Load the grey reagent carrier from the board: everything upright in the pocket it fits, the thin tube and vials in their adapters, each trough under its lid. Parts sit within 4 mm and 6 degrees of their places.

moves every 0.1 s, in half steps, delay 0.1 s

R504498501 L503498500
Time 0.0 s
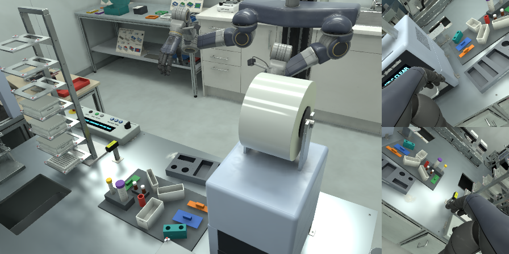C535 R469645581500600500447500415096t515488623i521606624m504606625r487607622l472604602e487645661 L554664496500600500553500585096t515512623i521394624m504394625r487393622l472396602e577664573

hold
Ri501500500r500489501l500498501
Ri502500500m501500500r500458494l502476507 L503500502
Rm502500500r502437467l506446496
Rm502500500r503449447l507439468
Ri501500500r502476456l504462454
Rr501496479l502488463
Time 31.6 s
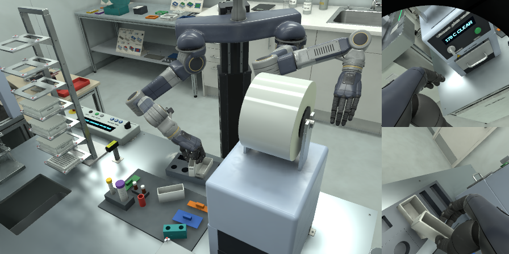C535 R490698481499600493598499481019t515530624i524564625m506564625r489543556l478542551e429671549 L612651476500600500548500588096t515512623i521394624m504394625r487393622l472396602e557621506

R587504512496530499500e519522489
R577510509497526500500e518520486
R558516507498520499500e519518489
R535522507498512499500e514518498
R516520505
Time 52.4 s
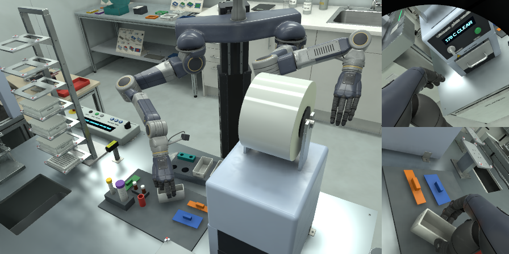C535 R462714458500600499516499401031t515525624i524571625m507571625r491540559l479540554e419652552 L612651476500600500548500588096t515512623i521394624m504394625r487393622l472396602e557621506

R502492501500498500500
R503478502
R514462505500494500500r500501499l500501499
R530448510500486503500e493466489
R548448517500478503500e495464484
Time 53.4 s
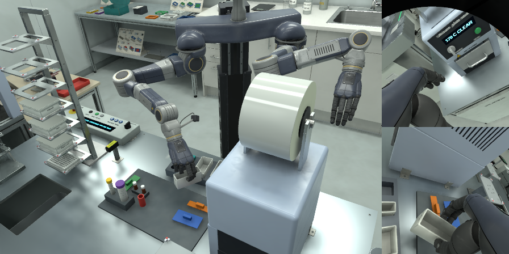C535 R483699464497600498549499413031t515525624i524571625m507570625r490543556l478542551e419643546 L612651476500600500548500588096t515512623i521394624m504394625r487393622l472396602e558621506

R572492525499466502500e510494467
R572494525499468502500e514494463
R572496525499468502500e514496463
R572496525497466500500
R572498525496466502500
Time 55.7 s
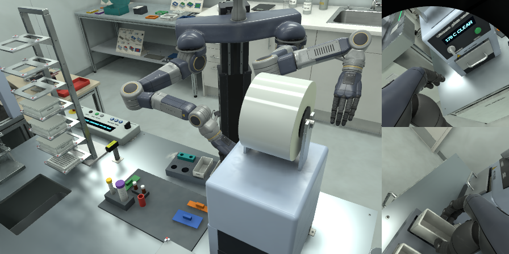C535 R521707477497600492591499458031t515525624i524571625m507570625r490543556l478542551e430648526 L612652476500600500548500588096t515512623i521394624m504394625r487393622l472396602e558621506

R502508504
R502508507
R504508508
R502508504503502500500
R500508500504500498500
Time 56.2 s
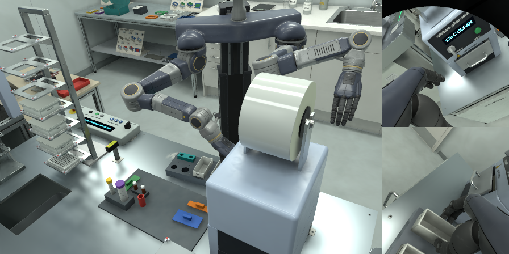C535 R521709477497600493590499457031t515525624i524571625m507571625r490543556l478542551e430649526 L612651476500600500548500588096t515512623i521394624m504394625r487393622l472396602e558621506

R500510497505500496500
R500510497505500496500
R500508497505500496500e504500495
R498508499507500498500
R498510499506500499500
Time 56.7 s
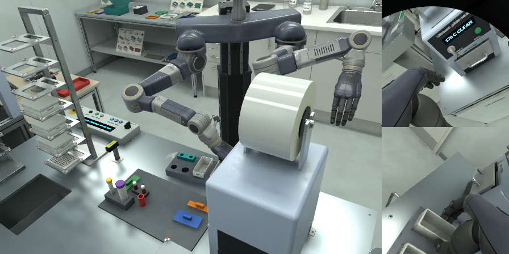C535 R521712476501600499590499457031t515525624i524570625m507570625r490543556l478542551e430651526 L612652476500600500548500588096t515512623i521394624m504394625r487393622l472396602e558621506

R500510500
R502510501
R502508504
R502504504
hold
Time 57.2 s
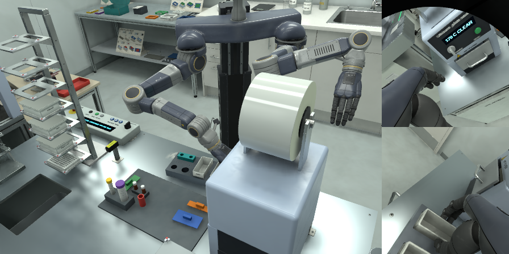C535 R521714476501600500590499457032t515524624i524571626m507571625r490543556l478542551e431652526 L612651476500600500548500588096t515512623i521394624m504394625r487393622l472396602e558621506

hold
Rt501513497i499493499m500494499
Rt500503500i500498500m500498500
Rt500499500i500501500m500501500
Rt500498500i500502500m500502500
Rt500497500i500504500m500504500
Rt500495500i500504500m500504500r500499501l500500501
Rr500498504l500498504
Rl501497504
Rr500498506l500499503
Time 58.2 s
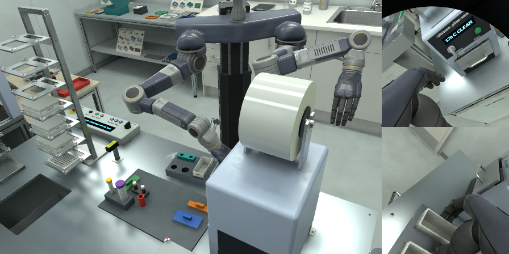C535 R521715476501600500591499457042t514518624i524576626m507576625r490542558l478541553e431652526 L612652476500600500548500588096t515512623i521394624m504394625r487393622l472396602e558621506

Rr500500504l500500502
Rr500500504l500500502
Rr500500502
Rr500500502l500500502
Rr500500502
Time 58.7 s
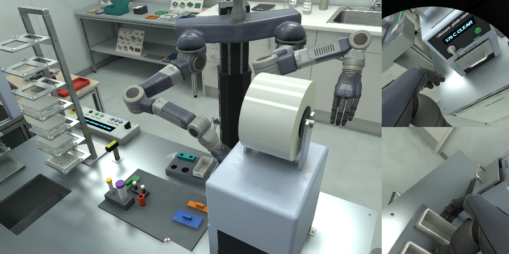C535 R521715476501600500591499457043t514518624i524576626m507576625r490541565l478540558e431652526 L612651476500600500548500588096t515512623i521394624m504394625r487393622l472396602e558621506

Rl500500502
R502496501l501499502
R502482501
R493470499
R465462493500504500500
R439460483500508500500
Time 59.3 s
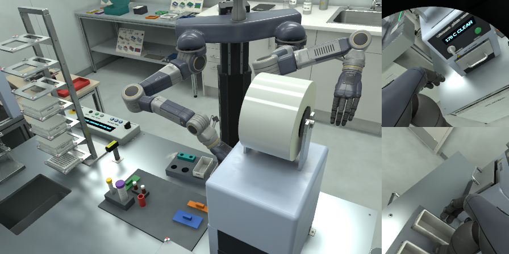C535 R518709475501600499590499456043t514518624i524576626m507576625r490541566l479539559e429650528 L612652476500600500548500588096t515512623i521394624m504394625r487393622l472396602e558621506

R418472479500512500500e467480546
R404484474500514500500
R401492471502514501500
R402496473500512500500e484502541
R402498473500512500500
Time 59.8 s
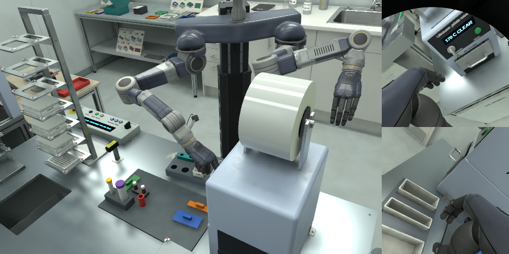C535 R492705468501600500584499446043t514518624i524576626m507576625r490541566l479539559e421648541 L612651476500600500548500588096t515512623i521394624m504394625r487393622l472396602e558621506

R402498473500514500500
R401500474502514501500e494504521
R400500473500514503500e495500516
R402498473499514502500e497500510
R402498473500512500500e499502504
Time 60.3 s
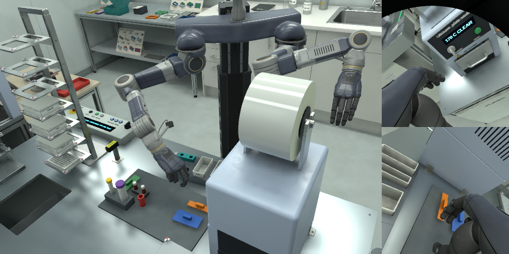C535 R464705460501600500576499435043t514518624i524576626m507576625r490541566l479539559e419649548 L612651476500600500548500588096t515512623i521394624m504394625r487393622l472396602e558621506

R402500473500512500500e501502498
R405502472499514502500e503502490
R410504476500512503500e505502484
R422506480502510501500e507502481
R450510486500508500500e507504485
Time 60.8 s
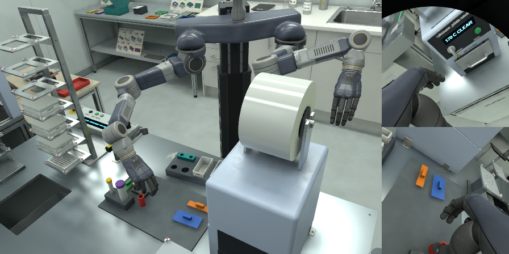C535 R438706452501600500569500427043t514518624i524576626m507576625r490541566l479539559e420649546 L612651476500600500548500588096t515512623i521394624m504394625r487393622l472396602e558621506

R475512493499504502500
R490506500
hold
hold
R502504501
R502512501
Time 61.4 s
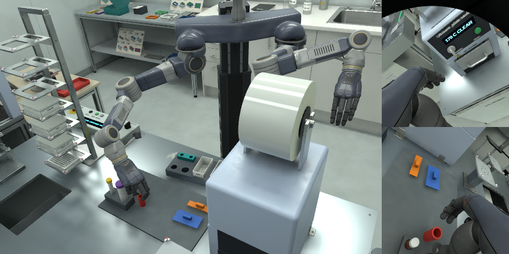C535 R435708451500600500567500426043t514518624i524576626m507576625r490541566l479539559e421650545 L612651476500600500548500588096t515512623i521394624m504394625r487393622l472396602e558621506

R503522502
R503528502
R502522501
R502514501
R503506502
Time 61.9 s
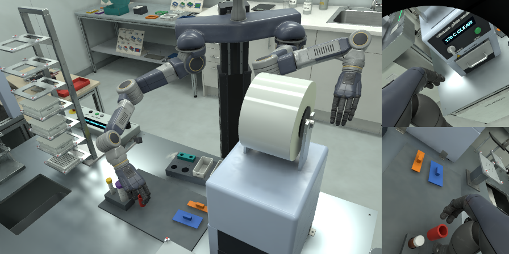C535 R435714451500600500567500426043t514518624i524576626m507576625r490541566l479539559e422654544 L612651476500600500548500588096t515512623i521394624m504394625r487393622l472396602e558621506

hold
hold
hold
Rt501508500i500491500m500491500
Rt501512500i500487500m500488500
Rt500511500i500487500m500488500
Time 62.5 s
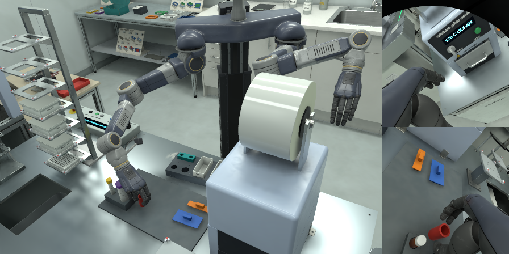C535 R435715451500600500567500426030t515524624i524569626m507569626r490541566l479539559e422654544 L612651476500600500548500588096t515512623i521394624m504394625r487393622l472396602e558621506

Rt500509500i500493500m500494500
Rt500503500i500496500m500495500
R502498501t500503499i499497499m499497499
Rt501512496i499492497m499493497r500500498l500500498
Rt502521493i498489496m499491495r500500497l501500497
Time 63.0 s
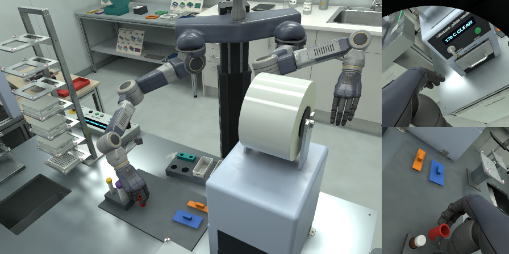C535 R435715451500600500567500426018t515529624i524562625m506562625r490541565l479539559e422654544 L612651476500600500548500588096t515512623i521394624m504394625r487393622l472396602e558621506

Rt503522492i498489496m500491495
Rt503523492i498488496m500489496r500500497l501501497
Ri498487496r500500497
Rl500500498
Rr499500497l500500498
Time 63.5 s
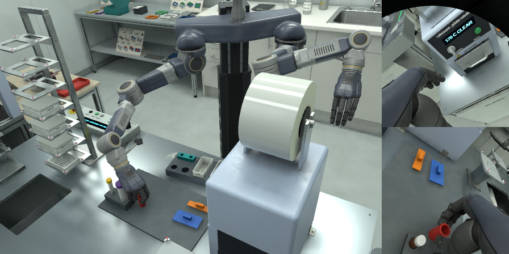C535 R435715451500600500567500426016t515530624i524561625m506562625r491541561l479540555e422654544 L612651476500600500548500588096t515512623i521394624m504394625r487393622l472396602e558621506

R502490501t503521493i498488496m499490496l500500498
R502480504t503520493i498489496m499491496r500501497l500501498
R507462511500498500500t503519494i498490496l500501498e491478505
R514440521500494500500t502518495i498490497m500492497r500501498e486468515
R525434540500488500500t502517495l500501499e484470528
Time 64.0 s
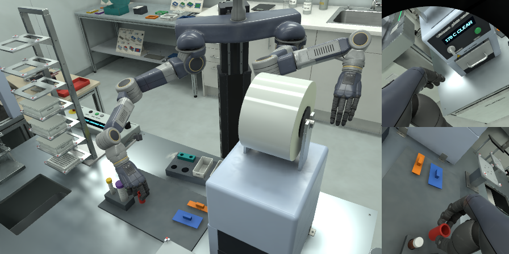C535 R436707453500600500569500427016t515530624i524561625m506561625r490541557l479541552e420650547 L612651476500600500548500588096t515512623i521394624m504394625r487393622l472396602e558621506

R540442559498480499500r499501499l500501499e484478541
R549456574501474498500i498491497
R552470580501472498500t502516495m500493497r500501499
R555482583501472498500t502515495r500501499e493500548
R556492584501472498500t502514496i499492497m500494497e496502548
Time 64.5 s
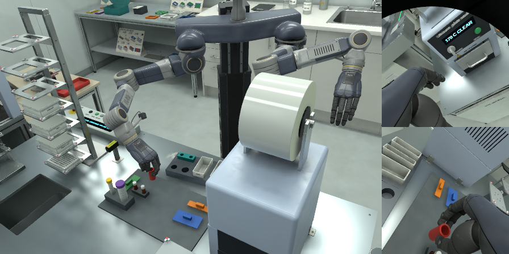C535 R449697472501600500584499445016t515530624i524561626m506562625r490543556l478542551e417647560 L612651476500600500548500588096t515512623i521394624m504394625r487393622l472396602e558621506

R556498584501472498500e500510543
R556506584502472497500t502516495m500493497e501512544
R548518575501474498500t503518494i498491497e503514538
R537528557501480498500t503519494i498490497m500492497e505518526
R525532537501486498500
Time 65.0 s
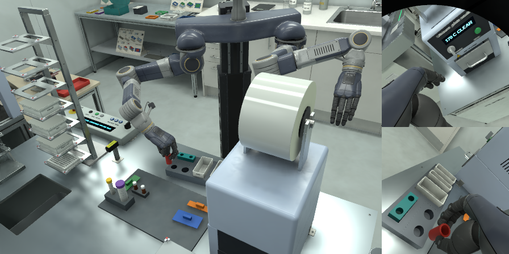C535 R462700493502600501594499466016t515530624i524561625m507562625r490543556l478542551e417650572 L612651476500600500548500588096t515512623i521394624m504394625r487393622l472396602e558621506

R514530518t503519493i498489496m499491496
R505524506t503519494
R503516502
R502510501
R500506503
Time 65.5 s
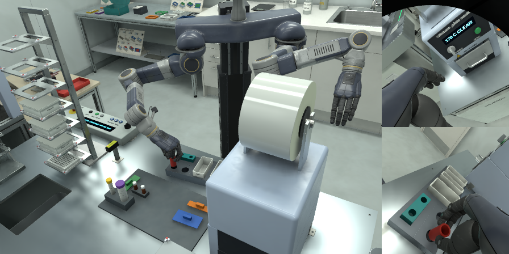C535 R463706495502600501595498469016t515530624i524561625m506561625r490543556l478542551e418654573 L612651476500600500548500588096t515512623i521394624m504394625r487393622l472396602e558621506

R502504501
R502500501
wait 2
R503500502
R503504502
R504508501
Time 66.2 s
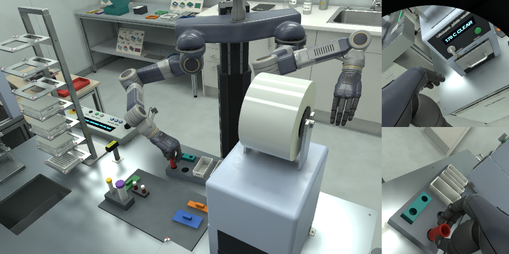C535 R463707495502600501595498469016t515530624i524561625m506561625r490543556l478542551e418654573 L612651476500600500548500588096t515512623i521394624m504394625r487393622l472396602e558621506

R503508502
R503510502
R502510501
R502510501
R502508501
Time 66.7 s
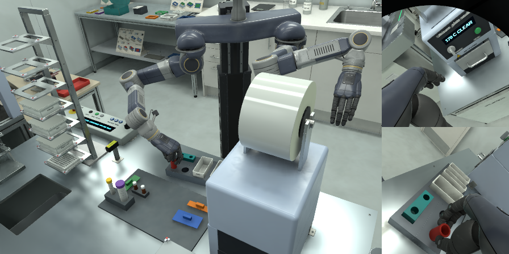C535 R463710495502600501595498469016t515530624i524561625m506561625r490543556l478542551e419656573 L612651476500600500548500588096t515512623i521394624m504394625r487393622l472396602e558621506

R502508501e500498497
R502510501
R502510504
R502510504
R502510501
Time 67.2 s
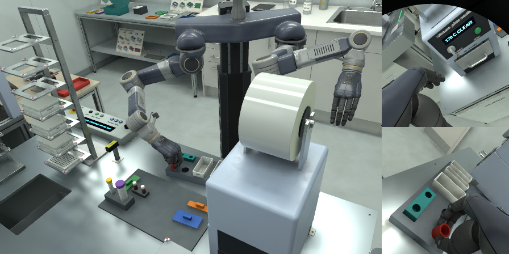C535 R464713495502600501595498469016t515530624i524561625m506561625r490543556l478542551e419657573 L612652476500600500548500588096t515512623i521394624m504394625r487393622l472396602e558621506

R502510501
R502508501
hold
hold
hold
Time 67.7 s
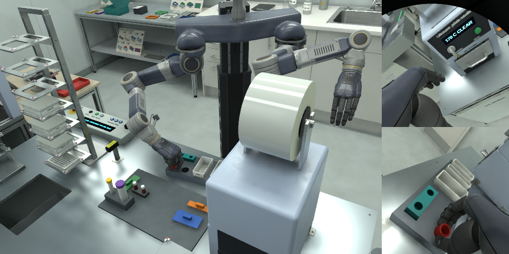C535 R464715495502600501595498469016t515530624i524561625m506561625r490543556l478542551e420658573 L612651476500600500548500588096t515512623i521394624m504394625r487393622l472396602e558621506

Rt502517495i498490497m500493498
Rt501507498i499496499m500497499
Rt500499500i500501500m500501500
Rt500498500i500502500m500502500
Rt500497500i500503500m500503500
Rt500496500i500504500m500504500
Rt500493500i500508500m500506500r500499504l500499503
Rt500492501i500506500m500505500
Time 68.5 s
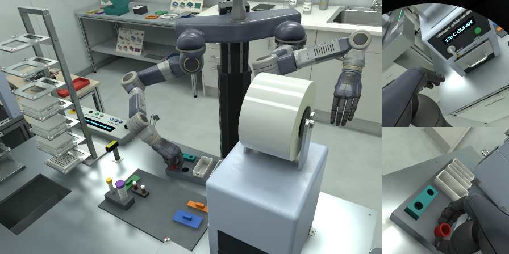C535 R463716495502600501595498469025t515526624i524567626m506567625r490542557l478542551e420658573 L612651476500600500548500588096t515512623i521394624m504394625r487393622l472396602e557621506

Rt500493501i499504500r500498507l501498506
Rt500495501l500499504
Rt500496500r500501503l500500503
R502490501r500500502l500500502
R502480501t500503500m500501500r500500502
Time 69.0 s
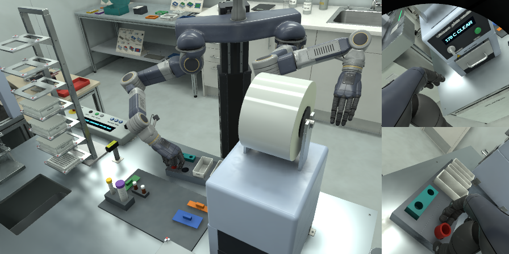C535 R463715495502600501595498469036t515519624i524570626m506570625r490541564l478540557e420658573 L612651476500600500548500588096t515512623i521394624m504394625r487393622l472396602e557621506

R503474502r500499503
R503474502t500504500r500499501l501500501
R500482503r500499501
hold
Rl500499501
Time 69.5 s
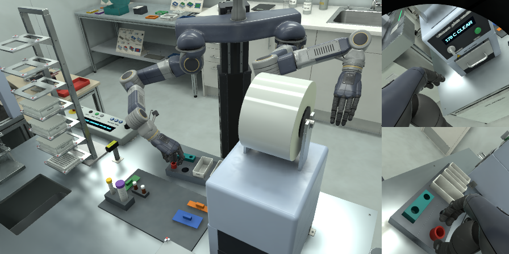C535 R463710495502600501595498469032t515523624i523570626m506571625r490540566l479539559e419656573 L612651476500600500548500588096t515512623i521394624m504394625r487393622l472396602e558621506

hold
R502498501t500502500i500498500m500498500
R498490499499498502500t500505499i500497499
R492480494499494502500t500502500i500498500e493484487
R470474480500488500500t500505499i500497499m500498499e491478465
R447474464500478500500t500499500i500500501m500499500e493480447
R431482452499472502500e497480429
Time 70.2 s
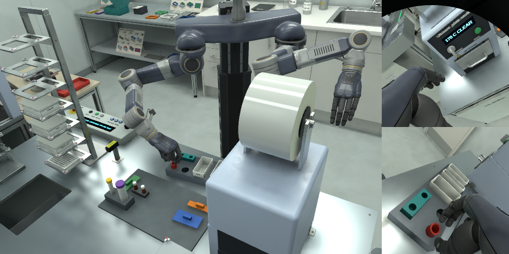C535 R458706491502600501597499476025t515527624i523567625m506568625r490540566l479539560e417652567 L612651476500600500548500588096t515512623i521394624m504394625r487393622l472396602e558621506

R420490446499468502500e501478417
R417494444499466502500i500500499e508478405
R419496445499466502500i500500499e517478397
R425500450499468502500e526478398
R433506453500472503500
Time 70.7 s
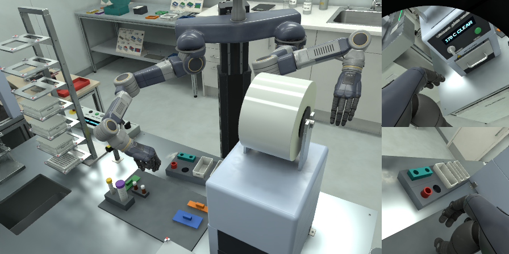C535 R436704476502600500600498507027t515526624i523568625m506568625r490540566l479539560e421646542 L612651476500600500548500588096t515512623i521394624m504394625r487393622l472396602e558621506

R449512465500480503500
R471514482499486502500
R486510495
hold
R500500503500500503500
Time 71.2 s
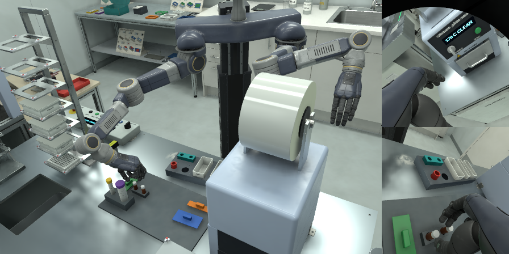C535 R426707469501600500598499521027t515526624i524568625m506568625r490540566l479539560e427645529 L612652476500600500548500588096t515512623i521394624m504394625r487393622l472396602e558621506

hold
hold
R502502501
R503506502
R503516502
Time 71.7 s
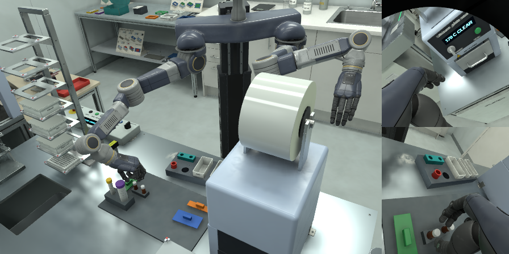C535 R426708469500600500598499521027t515526624i524568625m506568625r490540566l479539560e427645529 L612651476500600500548500588096t515512623i521394624m504394625r487393622l472396602e558621506

R502526504
R502526504
R503516502
R503506502
hold
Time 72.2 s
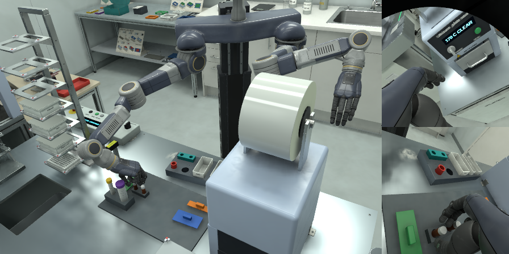C535 R426713469501600500598499521027t515526624i524568625m506568625r490540566l479539560e428648528 L612651476500600500548500588096t515512623i521394624m504394625r487393622l472396602e558621506

hold
Rm500499500
Rt500503500i500496500m500495500
hold
Rt500503500i500496500m500495500
Rt500503500i500496500m500495500
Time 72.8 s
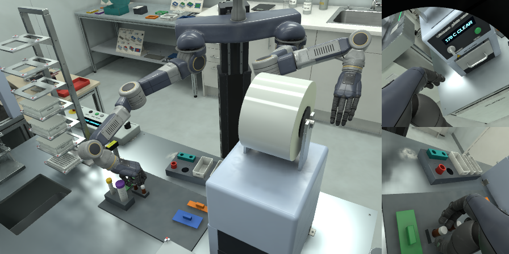C535 R426713469500600500598499521020t515528624i524564625m506563625r490540566l479539560e428648528 L612651476500600500548500588096t515512623i521394624m504394625r487393622l472396602e558621506

Rt500503500i500496500m500495500
Rt500503500i500496500m500495500
Rt500503500i500496500m500496500
Rt500503500i500496500
Rt500503500i500496500
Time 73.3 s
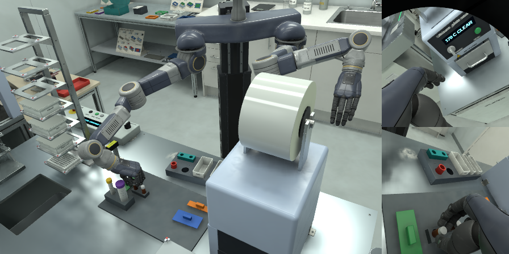C535 R426713469500600500598499521010t515532624i524558625m506557625r490540566l479539560e428648528 L612651476500600500548500588096t515512623i521394624m504394625r487393622l472396602e558621506

Rt500499500i500499500
Rt501509498i499497499m500495498r500501498l500501499
Rt502518494i498493497m500491496r500500497l501500497
Rt502523491i498490495m499489494
Rt502520492i498490496r500500497l501501497
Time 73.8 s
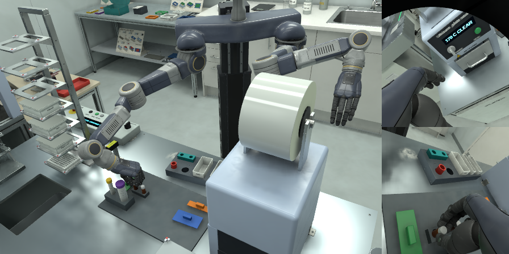C535 R426713469500600500598499521006t516535624i523557625m506555625r490540564l479539557e428648528 L612651476500600500548500588096t515512623i521394624m504394625r487393622l472396602e558621506

Rt501514495i499491497m500492496r500500497l501501497
Rm501493497r500500497
Rt500512496i498489496m501495498r500500497l500500498
Rr500500497l500500498
hold
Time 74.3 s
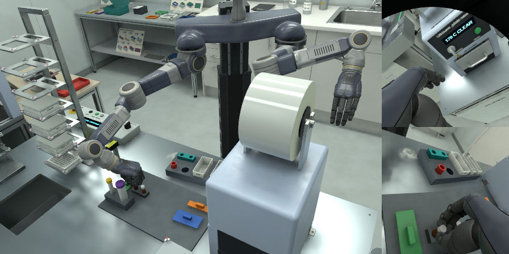C535 R426713469501600500598499521005t516536623i524558625m506553624r490540559l479540554e428648528 L612651476500600500548500588096t515512623i521394624m504394625r487393622l472396602e558621506

R500490503r500501498l500501498
R502476504
R511454511
R524436521r499501499l500501499e472470536
R543438539501500498500
